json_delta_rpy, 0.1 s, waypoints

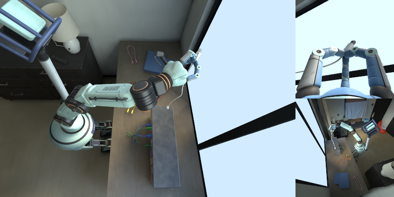R 639 -86 795, 88 48 -4, 39 -66 65, 1, tips 0 -9 133, 6 3 129, -7 7 133. Base. Camera 369 -411 1208, 13 43 -89, 98 -20 5

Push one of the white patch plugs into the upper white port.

{"arm": {"position": {"x": 3.4, "y": 3.4, "z": 0.3}, "rotation": {"roll": 0.5, "pitch": -0.3, "yaw": 0.0}, "grip": 0.00, "thumb": {"thumb_x": 0.0, "thumb_y": 7.2, "thumb_z": -5.1}, "index": {"index_x": -3.2, "index_y": -1.9, "index_z": -2.1}, "middle": {"middle_x": 9.1, "middle_y": -8.9, "middle_z": -8.1}}, "base": {"forward": 0.2, "left": -0.3, "turn_left": 0.0}}
